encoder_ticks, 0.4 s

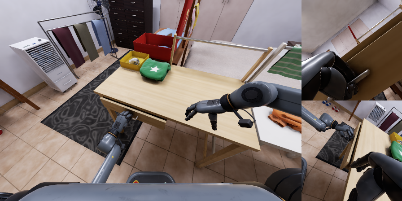R joints 118 119 -135 132 -71 47 144, 355 -224 889, -12 -7 -99, 54 83 -13, 96, tips 17 -13 122, 29 104 124, 6 107 125, -18 107 121. L joints -23 12 -18 96 -26 24 30, 495 140 696, 74 -36 -57, -53 23 -82, 0, tips 17 -38 122, 24 -53 122, 6 -55 122, -13 -55 121. Torso joints 560. Base. Head 0 50. Camera 128 1 1311, 64 0 -77, 0 -100 0
3387,3397,510,3555,1246,2583,3692,96,17,-13,122,29,104,124,6,107,125,-18,107,121,1789,2179,1839,3139,1756,2318,2385,0,17,-38,122,24,-53,122,6,-55,122,-13,-55,121,560,0,0,2048,2048,2617

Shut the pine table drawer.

3387,3399,510,3556,1245,2583,3690,96,17,-13,122,30,106,124,6,107,125,-18,107,121,1799,2177,1836,3139,1755,2311,2387,0,20,-55,116,24,-50,121,6,-54,122,-13,-54,121,560,0,0,2048,2048,2617
